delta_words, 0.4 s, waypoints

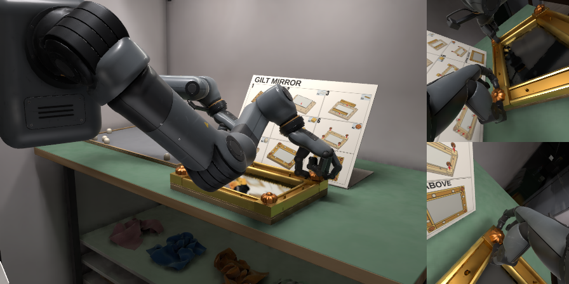R 260 349 995, 2 100 1, 88 -1 -47, 18, tips 17 23 107, 26 71 109, 6 45 63, -14 43 57. L 61 345 1187, 1 100 -1, -90 1 44, 17, tips 18 -24 108, 26 -69 109, 6 -45 63, -14 -42 57. Base. Camera 393, 0 25 97, 100 -1 0

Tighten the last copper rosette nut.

R right 0 tipaway 0 open 6t500495500i500504500m500499503r500499502 L away 1 cw 1 close 15t499482493i499516492m500500500r500500500 B500500500
